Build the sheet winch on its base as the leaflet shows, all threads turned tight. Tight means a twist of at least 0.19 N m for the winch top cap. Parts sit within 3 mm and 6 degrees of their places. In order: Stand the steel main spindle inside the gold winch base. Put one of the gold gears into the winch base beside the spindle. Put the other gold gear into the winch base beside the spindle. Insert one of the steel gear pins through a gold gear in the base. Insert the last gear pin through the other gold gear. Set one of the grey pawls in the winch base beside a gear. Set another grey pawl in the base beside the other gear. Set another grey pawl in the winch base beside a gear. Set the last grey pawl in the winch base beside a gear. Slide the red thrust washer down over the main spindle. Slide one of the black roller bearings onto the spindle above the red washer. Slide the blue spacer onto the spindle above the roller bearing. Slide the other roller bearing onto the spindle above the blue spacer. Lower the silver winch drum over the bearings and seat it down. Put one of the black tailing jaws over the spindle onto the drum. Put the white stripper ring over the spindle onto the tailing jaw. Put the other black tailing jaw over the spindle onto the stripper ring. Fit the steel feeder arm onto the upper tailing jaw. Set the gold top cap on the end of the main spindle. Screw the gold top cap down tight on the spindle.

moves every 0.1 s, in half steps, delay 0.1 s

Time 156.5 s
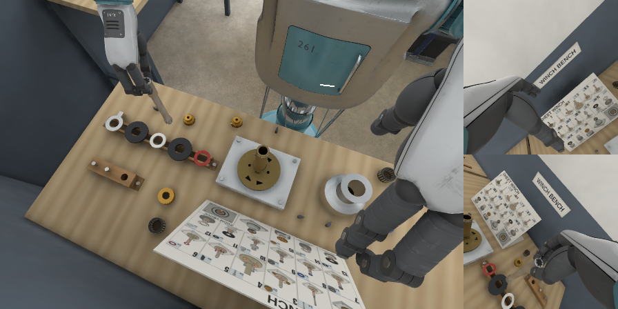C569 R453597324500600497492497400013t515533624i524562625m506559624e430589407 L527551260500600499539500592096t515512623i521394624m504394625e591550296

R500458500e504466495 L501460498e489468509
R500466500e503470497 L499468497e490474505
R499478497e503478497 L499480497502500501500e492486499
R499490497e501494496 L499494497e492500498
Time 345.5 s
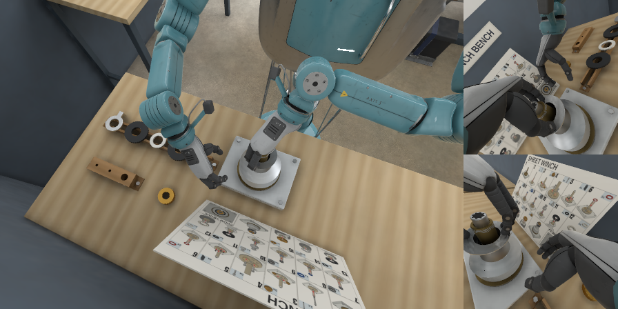C569 R486653298544587522510519402055t515512625i522582626m505582626e460612383 L513640302499600499568501573048t515485624i521422625m504423624e601598299

L504538501i500498500m501497502
L504544501t501499501i500497500
L504548501m501496502
L499500497500500500500
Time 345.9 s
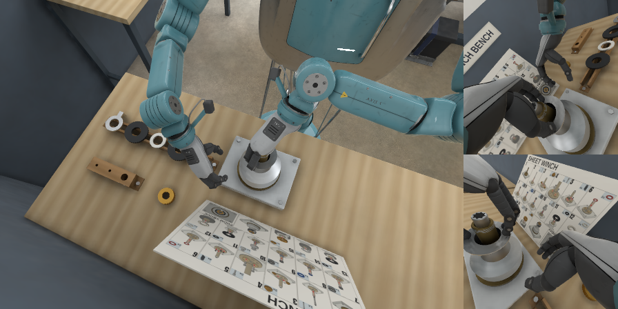C569 R487653298544587522510519402055t515512625i522582626m505582626e460612383 L513641302499600499568501573048t514486624i521423625m504423624e601599300

Lm501495503
Lm500497502
Li500501500m499501499
L500500500
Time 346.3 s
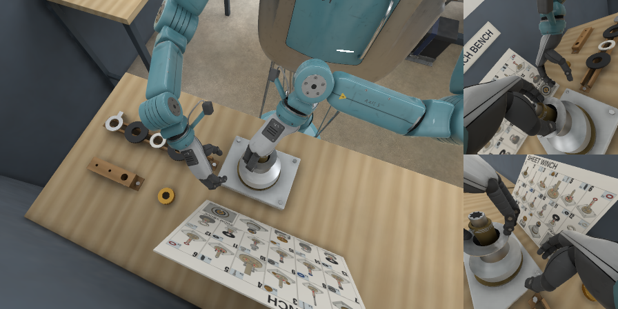C569 R486654298544587522510520402055t515512625i522582626m505582626e460612383 L513641301499600499568501573050t515485625i521420625m505419626e601599299

Lm499502499
hold
Lm500501500
hold
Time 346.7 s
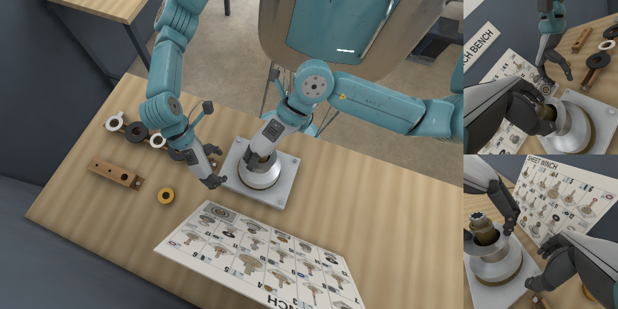C569 R486653298544587522510520402055t515512625i522582626m505582626e460612383 L513641301499600499568501573049t515485625i521421625m504421625e601599300

hold
L500500500
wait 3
L502498501501500498500
L505498504
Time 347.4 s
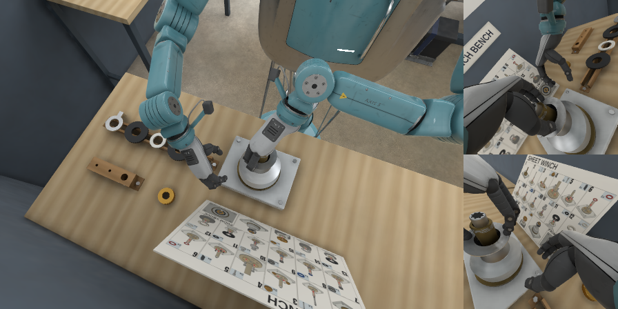C569 R486653298544587522510520402055t515512625i522582626m505582626e460612383 L513641302499600499568501573049t515485625i521421625m504421625e601599300

L503498503501500498500
hold
hold
hold
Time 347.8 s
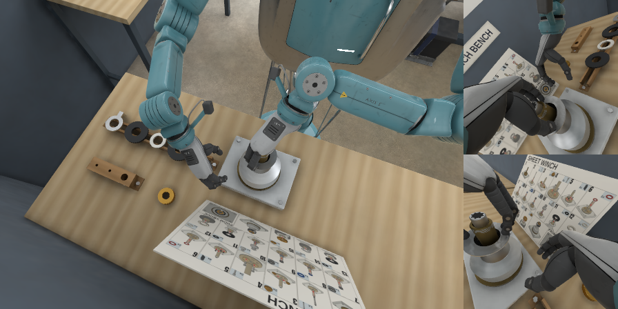C569 R486653298544587522510520402055t515512625i522582626m505582626e460612383 L513640302500600500568500573049t515485625i521421625m504421625e601598299

L500502500
L500508500
L500514500
L500516500
L502520501
